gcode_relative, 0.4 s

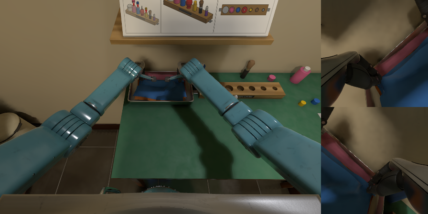R 658 -97 806, 14 0 -99, 99 -1 14, 0, tips 16 39 126, 22 52 126, 3 50 126. L 660 93 806, 14 0 -99, -99 1 -14, 0, tips 15 -45 124, 22 -49 125, 6 -44 123. Base. Head 0 57. Camera 134 0 1361, 54 0 -84, 0 -100 0

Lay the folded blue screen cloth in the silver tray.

T1 G91 G1 X7.8 Y-0.9 Z-0.1 A0.0 B-0.2 C0.0 S0.3
T2 G91 G1 X1.8 Y-1.1 Z0.1 A0.0 B0.0 C0.0 S0.1
